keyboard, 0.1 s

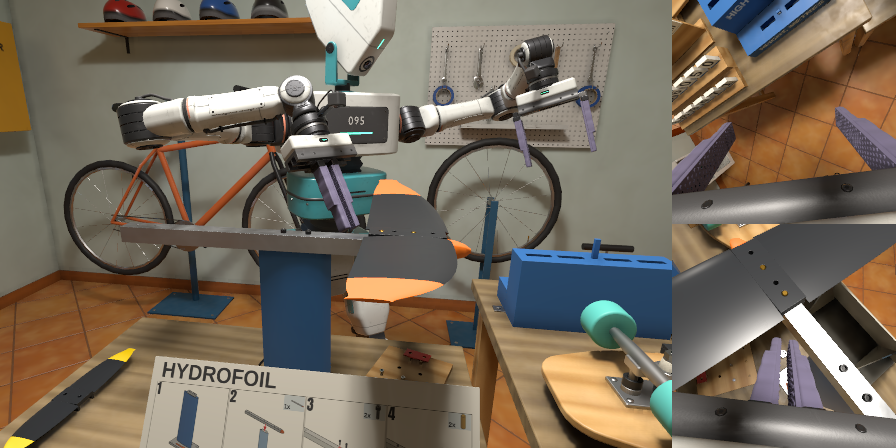R 21 192 684, 36 81 -45, -79 1 -61, 9. L 543 105 1001, 22 94 -27, -81 33 48, 128. Base. Camera 588, 0 27 96, 100 -1 0

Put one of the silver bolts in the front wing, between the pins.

R> d9 r18 s6 e1 x9
